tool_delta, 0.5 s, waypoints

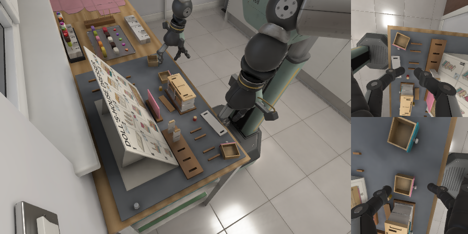R -5 575 741, -20 98 -4, 80 19 57, 68, tips 0 -44 145, 23 100 131, 0 42 146, -23 101 131. L 187 461 328, 0 100 0, -88 0 -48, 16, tips 0 17 145, 23 -103 129, 0 -16 147, -23 -103 129. Base. Camera 1471, 4 81 58, 100 -5 0

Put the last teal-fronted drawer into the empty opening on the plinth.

R577494517500502404501t500499500i500504496m500500500r500502498 L500500499500500500499t500500500i500499500m500500500r500501500 B500500500
